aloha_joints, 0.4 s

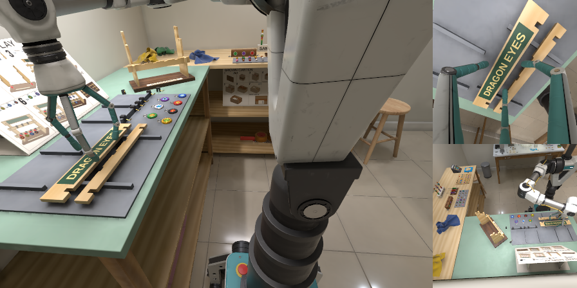R joints 97 43 -98 106 -88 85 63, 468 -117 867, -4 0 -100, -100 0 4, 86, tips 0 -49 200, 43 25 200, -43 25 200. Torso joints 300. Base. Camera 118 256 1143, 10 -81 -58, -99 -9 -5
[1.695, 0.757, -1.712, 1.854, -1.533, 1.476, 1.092, 0.49, 0.000, -0.049, 0.200, 0.043, 0.025, 0.200, -0.043, 0.025, 0.200, 0.300, 0.000, 0.000, 0.000]

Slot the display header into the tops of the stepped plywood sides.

[1.663, 0.755, -1.725, 1.850, -1.565, 1.449, 1.094, 0.49, 0.000, -0.050, 0.200, 0.044, 0.025, 0.200, -0.043, 0.025, 0.200, 0.300, 0.000, 0.000, 0.000]
